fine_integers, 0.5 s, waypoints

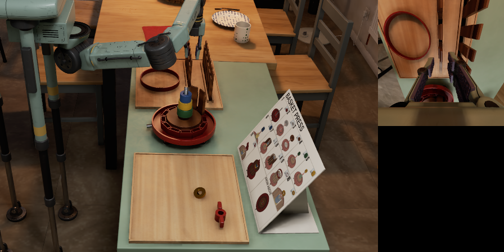R 681 190 169, 0 0 -100, 100 2 0, 31. Base. Camera 525 -1712 1187, 7 80 -59, 100 -4 7
68077,19047,16917,-21987,-22431,39,3105,0,0,0

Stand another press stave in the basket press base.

67874,19023,11656,-21999,-22418,35,3106,1,-3,0
